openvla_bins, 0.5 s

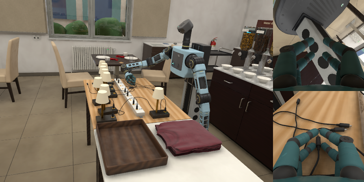R -31 -85 1995, 49 72 -49, -81 16 -57, 1, tips 18 -7 131, 19 10 131, -19 13 132, -19 -14 132. L 513 410 1808, -16 31 94, -75 -66 9, 17, tips 19 17 131, 19 -17 131, -19 -16 131, -19 17 131. Base. Camera 1465, 7 -93 -36

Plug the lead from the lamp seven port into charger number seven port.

129 111 122 128 128 128 8 128 124 128 128 129 129 128 125 128 128 132 128 128 128 128 128 128 128 40 128 128 128 128 128 128 128 128 128 128 128 128 128 128 128
